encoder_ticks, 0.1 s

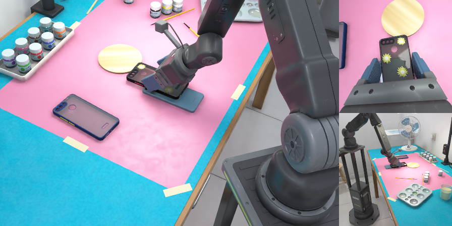R joints 2 54 104 108 32 33, 467 92 32, 48 49 -72, 70 -71 -2, 74. Camera -291 363 768, 62 -26 -74, -32 -95 7
2070,2658,3234,3272,2415,2421,74

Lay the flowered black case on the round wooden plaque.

2069,2654,3236,3269,2414,2426,68
